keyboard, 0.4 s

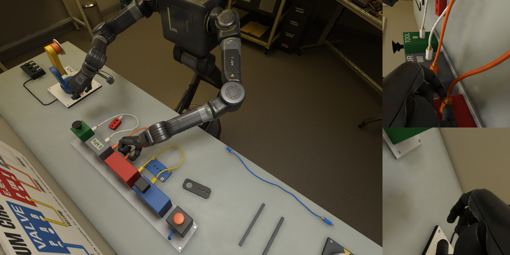R -545 692 682, -41 87 28, -56 0 -83, 16, tips 17 25 107, 17 68 108, 6 43 74, -10 40 66, -21 39 60. L -286 750 364, -46 69 -55, 77 0 -64, 2, tips 18 -34 106, 18 -59 109, 6 -45 63, -10 -43 56, -22 -42 51. Base. Camera 796, -1 82 57, 100 1 0

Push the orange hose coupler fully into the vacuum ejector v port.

L> x2
